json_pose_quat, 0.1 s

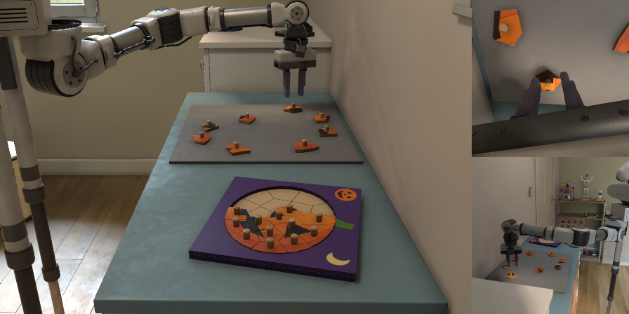R 865 127 855, 0 0 -100, -100 -2 0, 32. Base. Camera 342 -1174 1229, 24 89 -38, 96 -26 -1
{"arm": {"position": [0.865, 0.127, 0.855], "rotation": [0.002, 0.713, -0.702, -0.001], "gripper": 0.032}, "base": [0.000, 0.000, 0.000]}

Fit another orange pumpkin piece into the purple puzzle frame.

{"arm": {"position": [0.875, 0.150, 0.842], "rotation": [0.002, 0.703, -0.711, -0.001]}}
